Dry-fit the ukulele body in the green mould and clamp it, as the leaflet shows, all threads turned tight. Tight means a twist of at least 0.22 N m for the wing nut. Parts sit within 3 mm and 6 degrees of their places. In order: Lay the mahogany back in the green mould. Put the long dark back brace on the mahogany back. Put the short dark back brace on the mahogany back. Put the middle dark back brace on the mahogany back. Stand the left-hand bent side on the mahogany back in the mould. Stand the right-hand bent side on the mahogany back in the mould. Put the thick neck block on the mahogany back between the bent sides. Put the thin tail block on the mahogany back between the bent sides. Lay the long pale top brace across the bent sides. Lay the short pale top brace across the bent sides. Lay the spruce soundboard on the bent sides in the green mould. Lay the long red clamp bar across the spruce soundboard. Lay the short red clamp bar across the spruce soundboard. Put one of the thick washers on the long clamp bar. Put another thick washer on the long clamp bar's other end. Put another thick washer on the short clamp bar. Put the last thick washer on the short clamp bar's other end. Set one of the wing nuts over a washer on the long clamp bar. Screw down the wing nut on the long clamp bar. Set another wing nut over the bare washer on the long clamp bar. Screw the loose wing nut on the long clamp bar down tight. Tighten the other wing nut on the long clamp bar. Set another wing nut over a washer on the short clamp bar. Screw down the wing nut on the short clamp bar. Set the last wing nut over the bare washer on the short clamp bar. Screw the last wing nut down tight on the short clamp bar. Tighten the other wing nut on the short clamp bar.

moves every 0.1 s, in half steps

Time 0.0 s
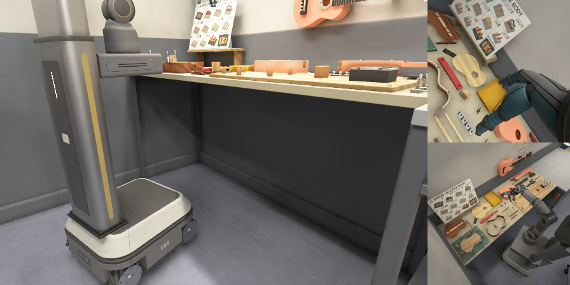C519 R492446567500600500560500580081t513490603i518589604m503590605e409395510

R502500501
Rm500499500
Ri498500500m500484499
Ri496500500m500463488
Ri496500500m501453468
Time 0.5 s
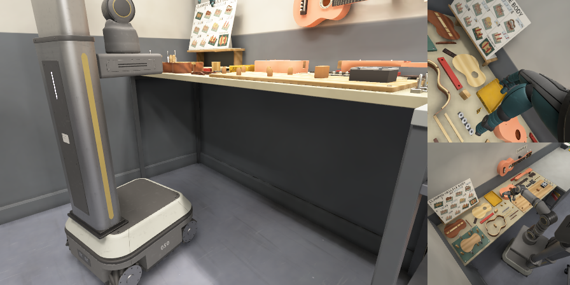C519 R492446567500600500560500580078t513490603i516589604m503571603e409395510

Ri497500500m502465463
Rm501485473
hold
Rm500499494
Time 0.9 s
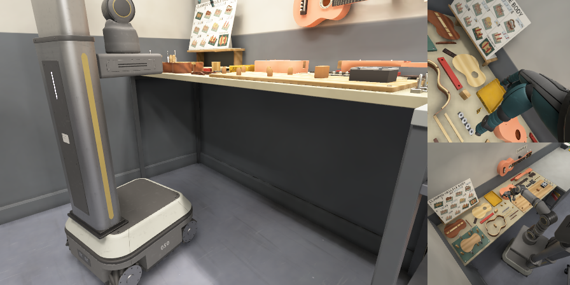C519 R492446567500600500560500580061t513490603i513589604m505537566e409395510

hold
R500500504
R498504518498500503500
R493512545494500506500
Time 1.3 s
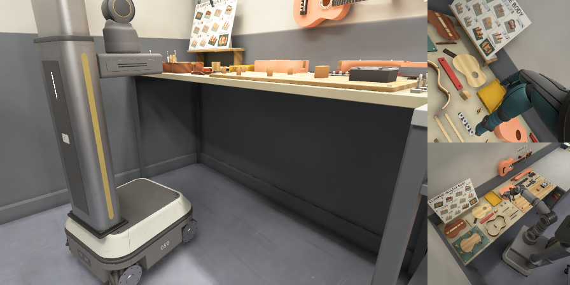C519 R492446568499600500560501580061t513489603i513589604m505536563e409395510

R485522582490502508500
R471530623485502509500
R452538661483502508500
R425548694483502504500e550514587
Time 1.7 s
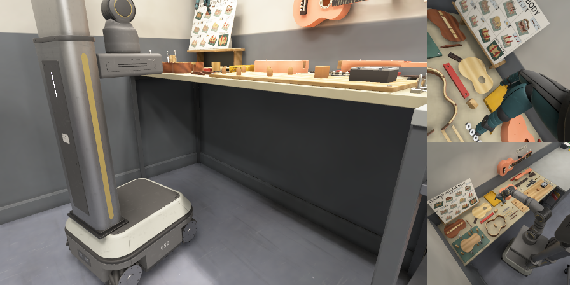C519 R487451588494599491560511579061t513489603i513589604m505536563e416395517

R394556717487504499500
R358562734493504493500
R322564735500502488500
R290566725508500486500
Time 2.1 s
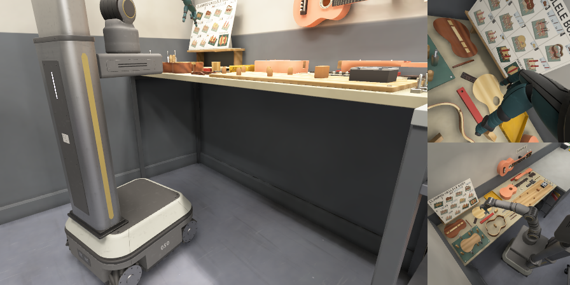C519 R465461625497599486562513577061t513489603i513589604m505536563e421400536

R267566702517498487500
R261562670522496490500
R272556634526494492500
R299546597524494496500e434546558
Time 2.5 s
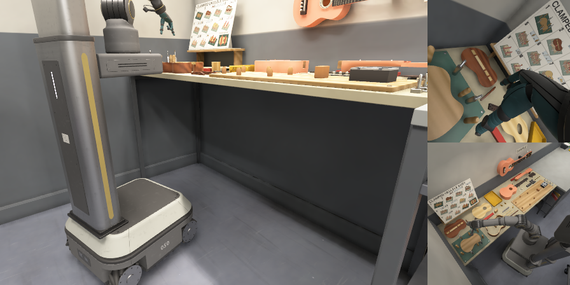C519 R428471653503600497561501579061t513489603i513589604m505536563e412409553

R345534564520494498500
R401520535513496501500
R450510516
hold
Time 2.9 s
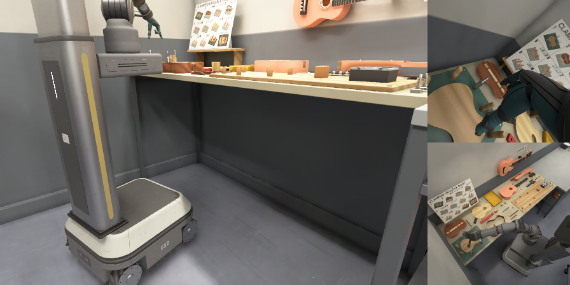C519 R412475659503600503559495580061t513489603i513589604m505536563e405413558

hold
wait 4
R506498499
hold
hold
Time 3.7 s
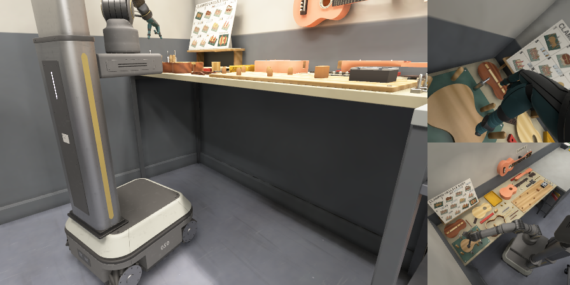C519 R412475660503600504559495580061t513489603i513589604m505536563e405413559

R504498498
hold
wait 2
B501501498
B507508491
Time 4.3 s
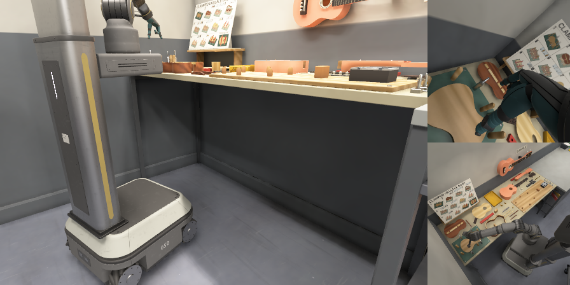C519 R412475660503600504559495580061t513489603i513589604m505536563e405413559

B517518479
B528528466
B536535457
B540540451
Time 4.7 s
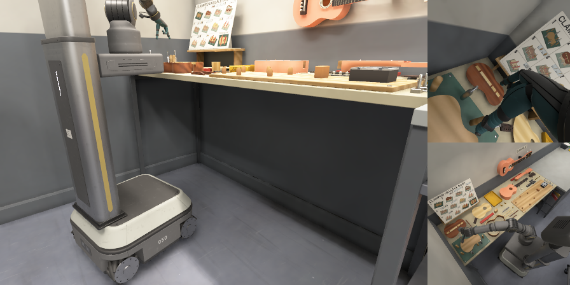C519 R425475673503600504566495575061t513489603i513589604m505536563e409413573

B541541450
B539539452
B534533459
B525525469
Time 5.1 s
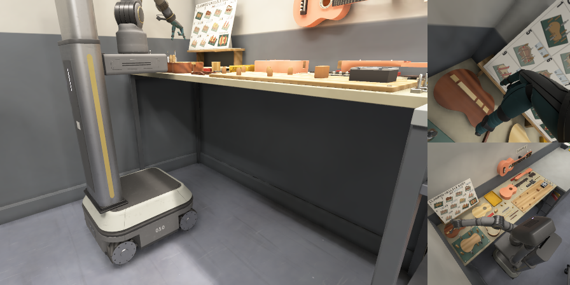C519 R446475692504600503576495565061t513489603i513589604m505536563e416413594

B514514482
hold
hold
hold
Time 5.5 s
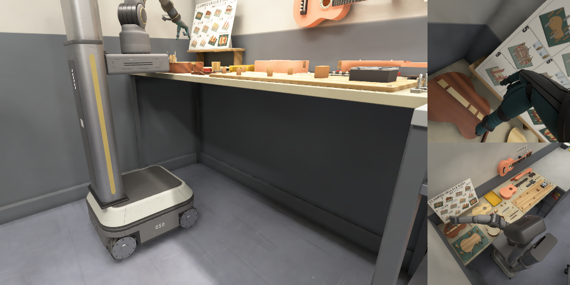C519 R451474694504600503578495562061t513489603i513589604m505536563e418413599

hold
hold
hold
hold
R500526504t500505501i500496501
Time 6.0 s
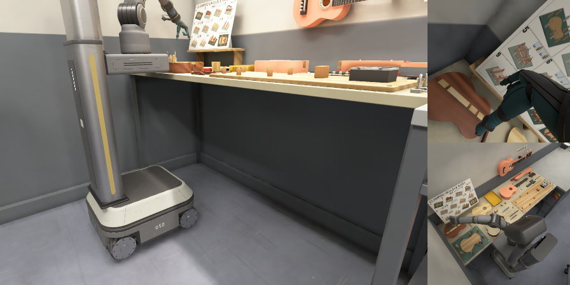C519 R451475695504600503578495562061t513489603i513589604m505536563e418413599

R495558511t500509500i500491499
R494592517t500511496i500488494
R494612525t500513489i500486487
R498624529t500512487i500489488
